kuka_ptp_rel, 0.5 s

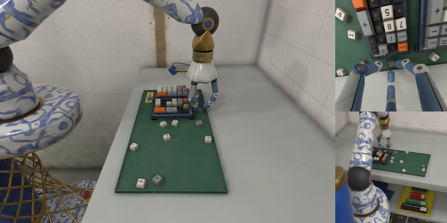R joints -9 51 -3 70 2 59 -45, 636 68 38, 0 -1 -100, 63 77 -1, 24, tips 0 -20 147, 17 10 147, -17 10 147. Torso joints 498. Base. Camera 554 -497 372, -4 84 -54, 100 3 -3

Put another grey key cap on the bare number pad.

PTP_REL {A1 -0.06, A2 1.09, A3 -0.02, A4 0.61, A5 0.09, A6 -1.70, A7 0.45}
